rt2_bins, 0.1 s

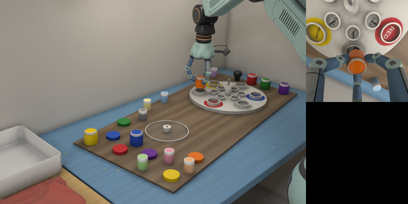R 540 -269 85, 0 1 -100, 0 100 1, 35, tips 0 -26 145, 22 13 145, -21 13 145. Base. Camera -218 971 628, 57 -71 -41, -78 -63 1

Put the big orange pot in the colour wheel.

0 128 128 127 128 128 128 219 128 128 128 128 128 128 128 128 128 128 128 128
